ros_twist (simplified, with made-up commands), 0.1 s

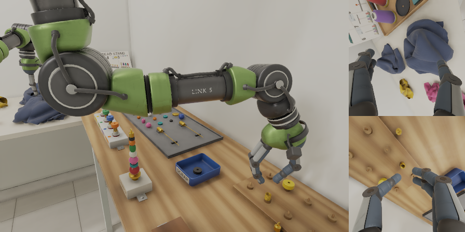R 312 -584 82, -2 9 -100, -31 95 9, 23, tips 0 -21 146, 12 19 146, -12 19 146. L 521 466 149, 49 27 -83, -80 -25 -55, 126, tips 0 75 145, 12 -74 147, -12 -74 147. Base. Camera -157 -542 419, 84 37 -40, 41 -91 1

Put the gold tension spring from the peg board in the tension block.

right_twist: {linear: {x: -0.005, y: -0.016, z: -0.039}, angular: {x: 0.00, y: 0.00, z: 0.00}}
right_gripper: {position: 0.023}
right_thumb: {thumb_x: 0.000, thumb_y: 0.000, thumb_z: 0.000}
right_index: {index_x: 0.000, index_y: 0.000, index_z: 0.000}
right_middle: {middle_x: 0.000, middle_y: 0.000, middle_z: 0.000}
left_twist: {linear: {x: 0.000, y: 0.000, z: 0.000}, angular: {x: 0.00, y: 0.00, z: 0.00}}
left_gripper: {position: 0.126}
left_thumb: {thumb_x: 0.000, thumb_y: 0.000, thumb_z: 0.000}
left_index: {index_x: 0.000, index_y: 0.000, index_z: 0.000}
left_middle: {middle_x: 0.000, middle_y: 0.000, middle_z: 0.000}
cmd_vel: {linear: {x: 0.000, y: 0.000}, angular: {z: 0.00}}
